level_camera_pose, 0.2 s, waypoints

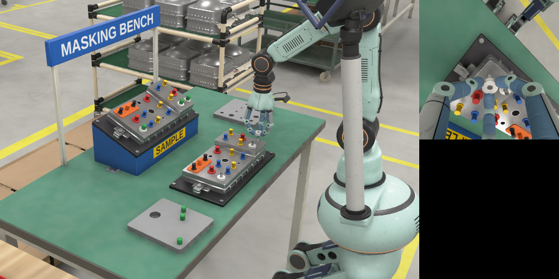R 200 831 1662, 0 100 -1, -32 -1 -95, 21, tips 0 -18 146, 16 10 147, -16 9 147. Base. Camera 949, 2 46 89, 100 -4 0
R550708666500600499468499405021t500500500i500500500m500500500 B500500500

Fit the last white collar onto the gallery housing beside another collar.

R550709666500600499468499405006t500504499i494497498m506497498
